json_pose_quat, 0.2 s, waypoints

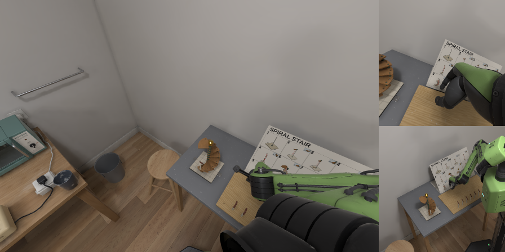R 258 -417 203, 18 -3 -98, 26 -96 7, 11, tips 15 29 124, 15 65 125, 6 43 73, -10 40 65. Base. Head -29 46. Camera 120 -39 825, 61 -33 -72, -48 -88 0
{"arm": {"position": [0.258, -0.417, 0.203], "rotation": [0.025, 0.986, 0.135, 0.090], "gripper": 0.011, "thumb": [0.015, 0.029, 0.124], "index": [0.015, 0.065, 0.125], "middle": [0.006, 0.043, 0.073], "ring": [-0.010, 0.040, 0.065]}, "base": [0.000, 0.000, 0.000], "head": [-0.499, 0.801]}

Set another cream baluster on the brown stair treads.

{"arm": {"position": [0.260, -0.402, 0.181], "rotation": [-0.011, 0.970, 0.236, 0.060], "gripper": 0.008, "thumb": [0.015, 0.032, 0.124], "index": [0.015, 0.063, 0.125], "middle": [0.006, 0.044, 0.074]}, "base": [0.000, 0.000, -0.001]}
